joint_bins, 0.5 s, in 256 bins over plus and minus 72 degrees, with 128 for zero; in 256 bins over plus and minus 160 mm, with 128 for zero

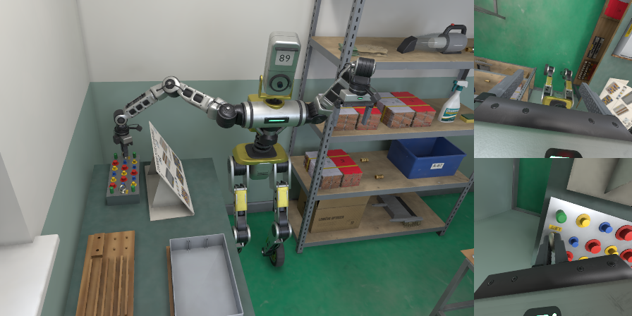R joints 65 132 -118 67 130 -58 159, -102 -706 81, 0 0 -100, 87 49 0, 8. L joints 152 13 -135 55 -30 110 -152, 437 160 518, 0 0 -100, 0 -100 0, 110. Torso joints 405. Base. Camera 1486 -526 1109, -81 21 -56, 20 98 7

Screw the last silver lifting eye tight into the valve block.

128 128 128 128 128 128 128 102 128 128 128 128 128 128 128 255 128 128 128 128
